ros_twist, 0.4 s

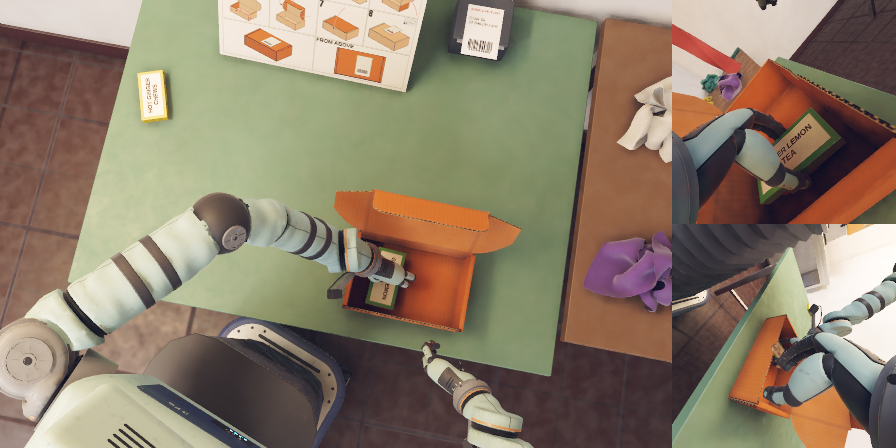R 347 -289 921, 45 0 -89, 1 100 0, 34, tips 13 16 104, 18 62 106, 4 63 105. L 432 -125 809, 0 0 -100, -32 95 0, 58, tips 12 -2 105, 18 -72 105, 3 -73 106. Base. Camera 265 -107 2160, 15 9 -98, 51 -86 0

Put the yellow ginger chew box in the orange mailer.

right_twist: {linear: {x: 0.000, y: 0.000, z: 0.000}, angular: {x: 0.00, y: 0.00, z: 0.00}}
right_gripper: {position: 0.034}
right_thumb: {thumb_x: 0.000, thumb_y: 0.000, thumb_z: 0.000}
right_index: {index_x: 0.000, index_y: 0.000, index_z: 0.000}
right_middle: {middle_x: 0.000, middle_y: 0.000, middle_z: 0.000}
left_twist: {linear: {x: 0.000, y: 0.000, z: 0.000}, angular: {x: 0.00, y: 0.00, z: 0.00}}
left_gripper: {position: 0.071}
left_thumb: {thumb_x: 0.001, thumb_y: 0.009, thumb_z: 0.000}
left_index: {index_x: 0.000, index_y: -0.013, index_z: 0.000}
left_middle: {middle_x: 0.000, middle_y: -0.012, middle_z: 0.000}
cmd_vel: {linear: {x: 0.000, y: 0.000}, angular: {z: 0.000}}
